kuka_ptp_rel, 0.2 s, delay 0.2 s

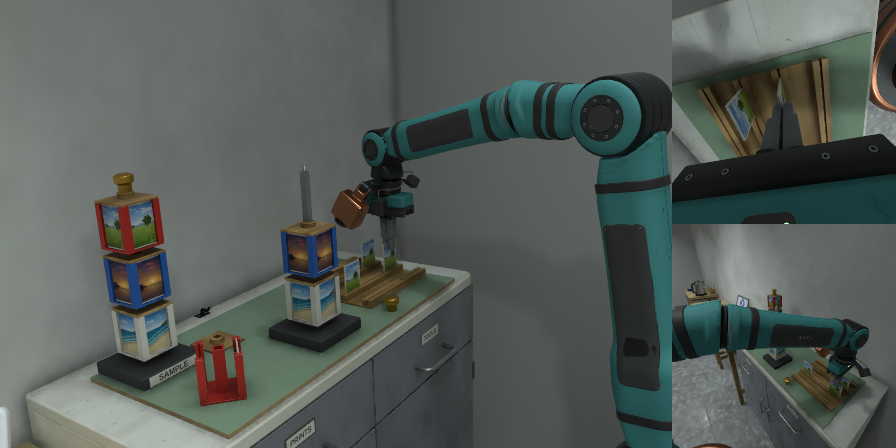R joints 38 5 100 0 76 -105, 564 -392 86, 0 0 -100, -92 38 0, 1. Camera 311 1012 520, 25 -93 -26, -97 -24 -6

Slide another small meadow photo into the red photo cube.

PTP_REL {A1 -2.08, A2 -3.65, A3 2.84, A4 0.01, A5 0.81, A6 4.87}
GRIP(0.3)
